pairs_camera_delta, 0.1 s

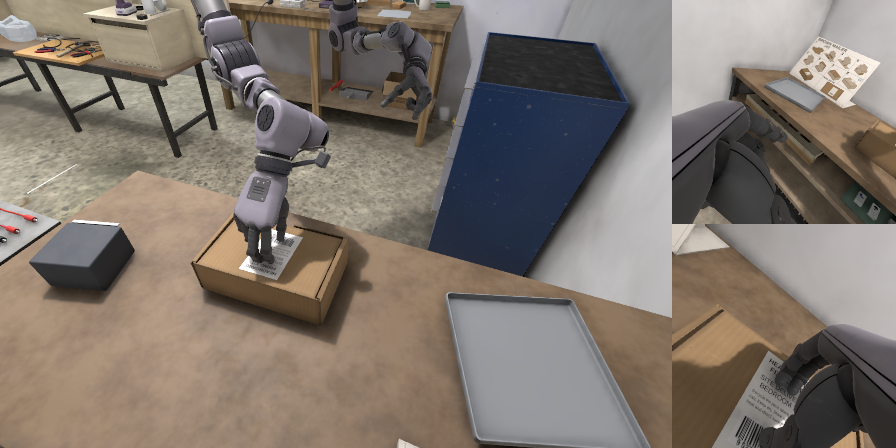R -117 42 633, -2 74 67, -33 63 -70, 42, tips 14 17 125, 23 75 125, 5 74 125, -11 40 66, -27 38 59. L 176 -308 920, -62 79 -1, -67 -52 54, 71, tips 15 12 123, 26 -103 125, 5 -44 74, -11 -40 66, -27 -38 60. Base. Camera 561, 1 -73 -69

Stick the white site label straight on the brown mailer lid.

R: position x=+2 y=-7 z=+1 rotation rx=+0.2 ry=+0.0 rz=+0.0 grip=-1 thumb thumb_x=+1 thumb_y=+2 thumb_z=-1 index index_x=+0 index_y=+0 index_z=+1 middle middle_x=+0 middle_y=+1 middle_z=+0 ring ring_x=+0 ring_y=+0 ring_z=+0 little little_x=+0 little_y=+0 little_z=+0 | L: position x=+0 y=+0 z=+0 grip=-1 thumb thumb_x=+0 thumb_y=+0 thumb_z=+0 index index_x=+0 index_y=-2 index_z=-1 middle middle_x=+0 middle_y=+0 middle_z=+0 ring ring_x=+0 ring_y=+0 ring_z=+0 little little_x=+0 little_y=+0 little_z=+0 | base forward=+0 left=+0 turn_left=+0.0
